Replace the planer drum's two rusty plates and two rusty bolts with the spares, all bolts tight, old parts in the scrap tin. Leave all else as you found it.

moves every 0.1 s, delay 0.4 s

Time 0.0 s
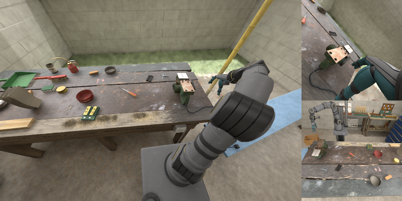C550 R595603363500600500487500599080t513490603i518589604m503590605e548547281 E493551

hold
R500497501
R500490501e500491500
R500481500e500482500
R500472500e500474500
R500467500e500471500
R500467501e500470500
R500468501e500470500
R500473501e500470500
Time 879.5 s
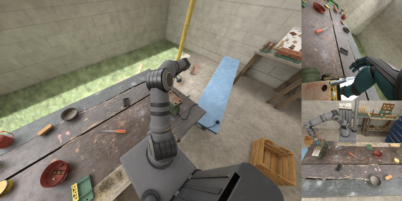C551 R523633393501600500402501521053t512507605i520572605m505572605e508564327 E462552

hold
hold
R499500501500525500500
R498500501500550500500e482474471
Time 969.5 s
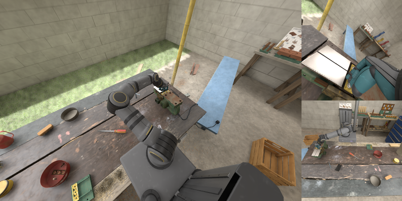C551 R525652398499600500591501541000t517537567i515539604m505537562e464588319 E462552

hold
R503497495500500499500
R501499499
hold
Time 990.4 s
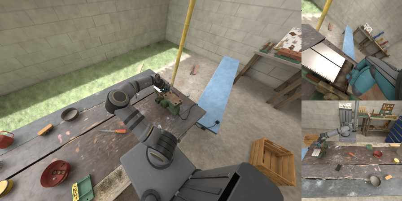C551 R528651394500600500591500541000t517537567i514540604m505537562e464584317 E462552

hold
R498499502
R500492499i500502500
R505488493
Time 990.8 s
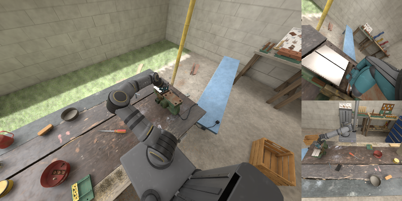C551 R526652397500600500591500541000t517537567i515539604m505537562e464586318 E462552

R509485486i500501500
R509489486
hold
hold
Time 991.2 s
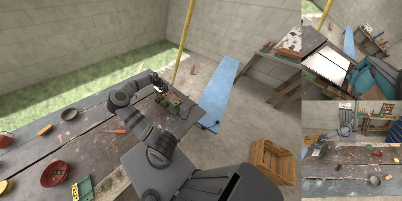C551 R525651398500600500591500541000t517537567i515540604m505537562e464586318 E462552

Ri500499500
R501499500
hold
hold
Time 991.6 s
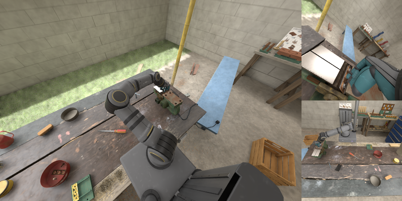C551 R528648394500600500591500541000t517537567i514541604m505537562e464583316 E462552

hold
R500500500
hold
hold
R501505498
R503510497
R503511497
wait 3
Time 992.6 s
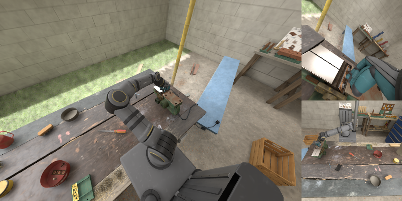C551 R528648394500600500591500541000t517537567i514540605m505537562e464583316 E462552

hold
R500500500
hold
R500500500
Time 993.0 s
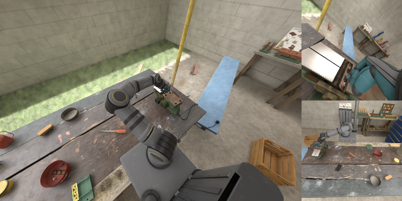C551 R529651393500600500591500541000t517537567i514540605m505537562e464583316 E462552

R500501500
R500502500
R500503500
R500503500
hold
R500502501
R500502501
R500503501
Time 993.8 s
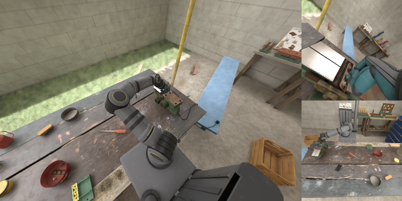C551 R528651393500600500591500541000t517537567i514540605m505537562e464583316 E462552

R500503500
R500500500
hold
hold
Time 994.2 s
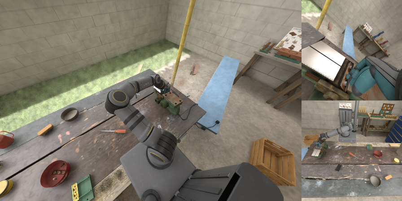C551 R528652393500600500591500541000t517537567i514540604m505537562e464584317 E462552

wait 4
R500501501
R500502501
R499502503i500499500
R498502505
R496502507
R495502508
R495503508i500501500
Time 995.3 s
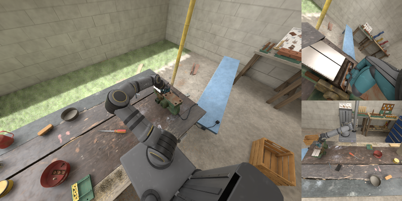C551 R528652393500600500591500541000t517537567i515540604m505537562e464584317 E462552

R495503508
R495504508
R495504507
Ri499504501
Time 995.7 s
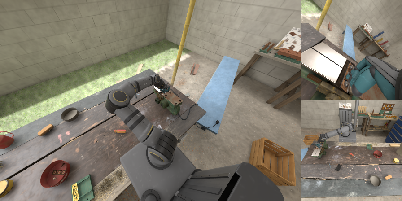C551 R527652395500600500591500541000t517537567i515539604m505537562e464584317 E462552

R498501503i499505502
R500496501
R501490499i499503501
R505485494i499503501
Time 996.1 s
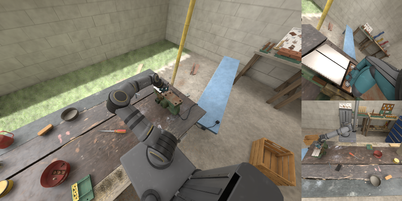C551 R526653397500600500591500541000t517537568i515537604m505537562e465586318 E462552

R508482488i500501500
R508486488i500499500
Ri500499500
R503497496
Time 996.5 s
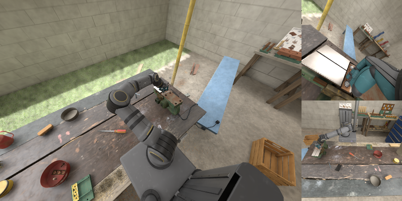C551 R526652397500600500591500541000t517537567i514541605m505537562e465586318 E462552

hold
hold
hold
hold
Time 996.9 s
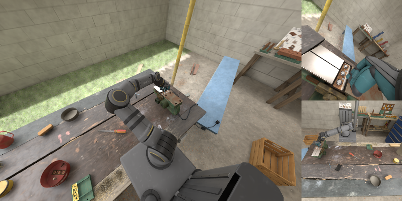C551 R528648394500600500591500541000t517537567i514541605m505537562e465582316 E462552

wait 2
Rt500501502i500503501m500500501
Rt500499515i499515504m500500510
Rt498484532i501532504m499511529
Rt496464535i502539501m499537540
Rt496455523i504533499m500549533
Rt497466508i505524496m501542516
Rt499480498m501524502
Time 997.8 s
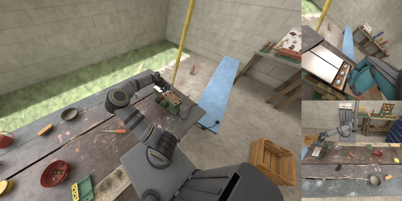C551 R528648394500600500591500541000t517537575i514546606m505536568e465582316 E462552

Rm501510499
hold
R496498501500498500500t500507501i501495501m500495500
R484493505500494500500t500514501i500489501m500488500
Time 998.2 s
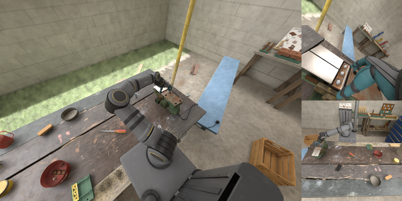C551 R528648394500600500591500541076t513495605i518585606m505583606e465582316 E462552

R469489509500489500500t500516501i500487501m500488500
R451486514500483500500t500512500i500489500m500488500
R438488517500478500500t500512500i500490500m500488500
R428497519500475500500t500514500i500490500m500488500
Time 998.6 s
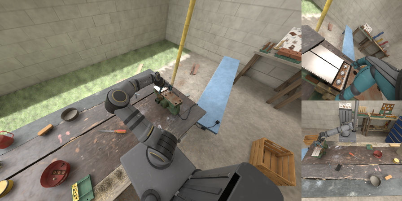C551 R528647394500600500591500541080t513493604i520586605m505586605e465582316 E462552

R425508519500475500500t500515500i500490500m500488500e489504485
R425522519500476500500t500510500i500489500m500488500
R427533519500476500500t500503500i500495500m500495500
R428540519500477501500t500502500i500494500m500495500
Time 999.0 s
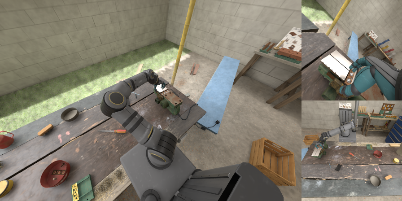C551 R513644398500600500583500556049t513509605i520571606m505571605e463580311 E462552

R430542518500478501500i500497499m500499499
R433541517500480501500t499500500m500499500
R440537515500483501500t500502500i500498500m500499500
R451531513500486501500t500506499i500497500m500497500
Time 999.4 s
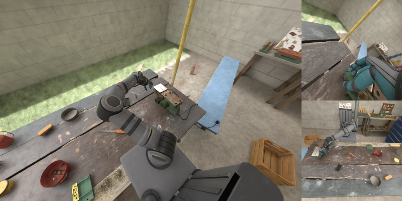C551 R491650403501600500566500575027t513520605i520561606m505559605e460582308 E462552

R464523509500490501500t500501500i500501500m501500500
R479514506i500499500m500499500
hold
hold
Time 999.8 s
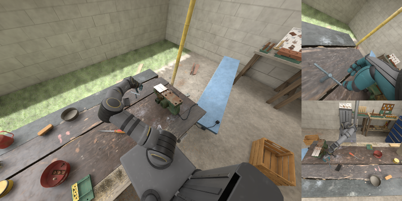C551 R471662408501600499549500587024t513521605i520558605m505558605e458589310 E462552

hold
hold
hold
hold
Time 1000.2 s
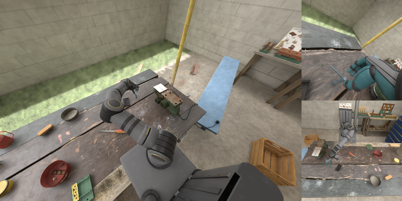C551 R464667410500600499543500590021t513523605i520557605m505557605e457593311 E462552

hold
R500510500500499500500
R500521499500498500500
R501531499
R501535499
R501534500
R501531500
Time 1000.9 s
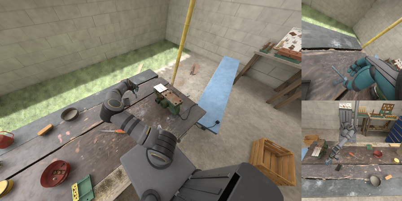C551 R464668410500600500542500591021t512522605i520556605m505556605e457593312 E462552

R501522500
hold
hold
Rt500503500i500497500m500498500
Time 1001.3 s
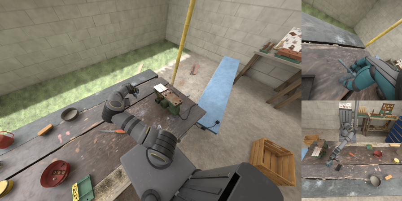C551 R464678410500600500541500591021t512522605i520556605m505556605e457598313 E462552

Rt500505500i500495500m500495500
Rt500505500i500495500
Rt500505500i500495500m500495500
Rt500505500i500495500m500495500
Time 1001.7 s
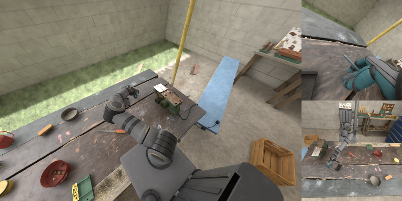C551 R464682410500600500541500591021t512522605i520556605m505556605e457601314 E462552

Rt500505500i500495500m500495500
Rt500505500i500494500m500495500
Rt500500499i500499500m500495500
Rt500503499i500498499m500499499
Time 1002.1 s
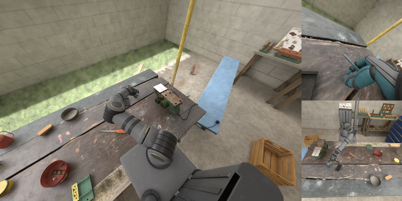C551 R464682410500600500541500591010t513528605i520551605m505551605e457601314 E462552

Rt501508497i499496498m500498498
Rt501513496i499495498m500497498
Rt501510497
hold
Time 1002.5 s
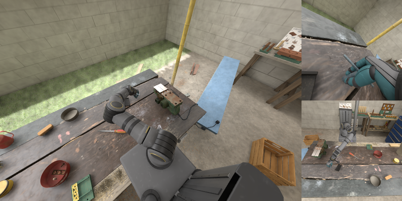C551 R464682410500600500541500591005t513529605i520548606m505547606e457601314 E462552

hold
R501488500i499495498e499494496
R503476500500501500500e499488494
R512463498499505499500e499483493
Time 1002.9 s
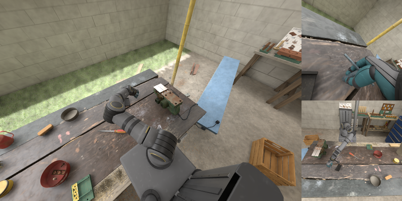C551 R464682410500600500541500591003t512531604i520547606m505547605e457601314 E462552

R522456496497511497500e499485493
R537450494494518495500t502510497i498494498m500496498
R548446492492524494500t502511497
R557442490491529493500
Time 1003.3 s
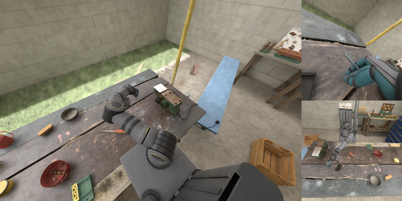C551 R464679410500600500542500591003t512531604i521547605m505547605e457599314 E462552

R562441489490531493500
R565441488489533493500t501511496i499493497
R567443488488534494500
R573454487486537495500
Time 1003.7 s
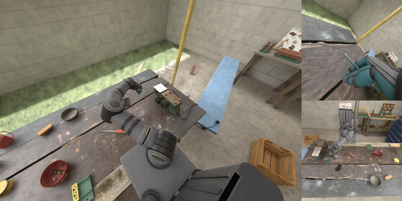C551 R475664408504600494557503582003t513531605i520548606m506547605e457594312 E462552

R578467486485540497500
R581481486484542498500
R578492486484541499500
R563502488487533500500
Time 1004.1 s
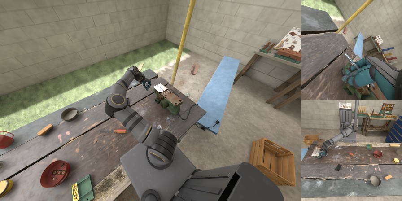C551 R494647404506598481581506558002t513532604i521547605m506547605e462590317 E462552

R546509491491524500500
R527509494
hold
R505502498499503500500m499495498
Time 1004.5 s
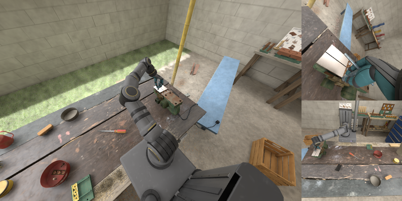C551 R517641400497594465598510518002t513532604i521548605m506547605e474591330 E462552

hold
R500500500
hold
hold
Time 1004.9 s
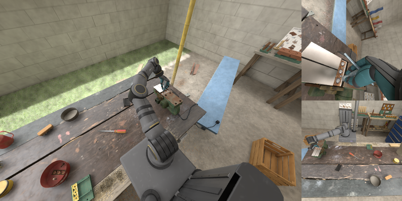C551 R526643398491591461599511502002t513532604i521548605m506547605e483594337 E462552

Ri497492498m500498499
hold
hold
R498502500502501499500t501509497i498490496
R496506500504503498500e491505496
